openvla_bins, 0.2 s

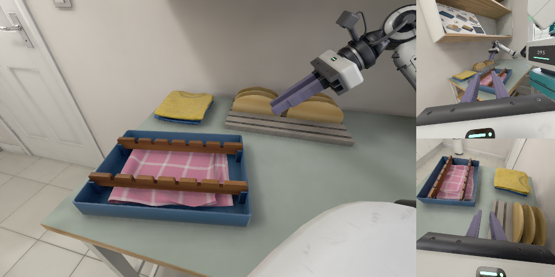R 184 -86 466, -71 48 52, 16 -61 78, 23. L -396 32 208, 87 -30 39, 49 53 -69, 35. Base. Head -37 38. Camera 333, 0 -79 -61

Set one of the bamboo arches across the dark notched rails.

159 114 142 129 126 137 47 128 128 128 128 128 128 69 128 128 128 128 128
